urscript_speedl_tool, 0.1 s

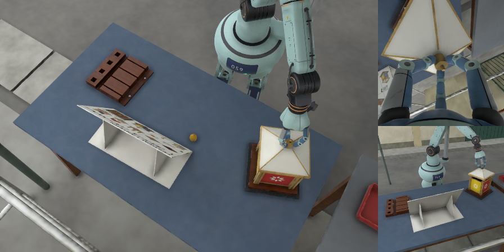R 354 1112 498, 3 93 -35, 10 -36 -93, 23, tips 0 -20 146, 17 9 147, -17 9 147. Base. Camera 1404, 0 89 45, 100 0 0

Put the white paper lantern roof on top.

speedl(in_tool([0.007, -0.019, 0.046, 0.10, 0.01, 0.01]), a=5)
rq_move(239)
set_thumb([0.000, 0.000, 0.000])
set_index([0.000, 0.000, 0.000])
set_middle([0.000, 0.000, 0.000])
set_base([0.000, 0.000, 0.00])
